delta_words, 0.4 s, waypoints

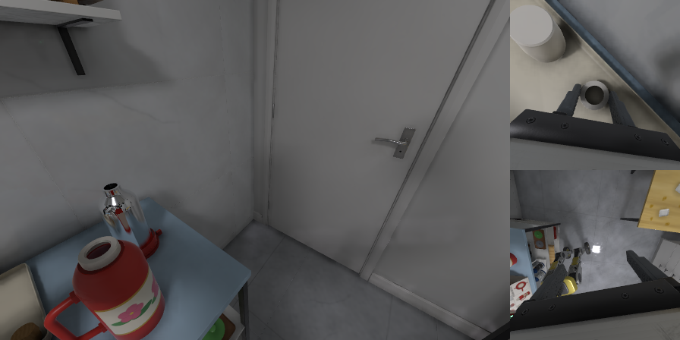R 466 36 92, 0 100 0, 96 0 -28, 110. L -770 541 177, -50 87 3, 6 0 100, 51. Base. Head 16 31. Camera 565, 0 52 86, 100 0 0

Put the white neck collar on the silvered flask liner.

L right 3 up 24 away 6 cw 3 close 3 B500500500
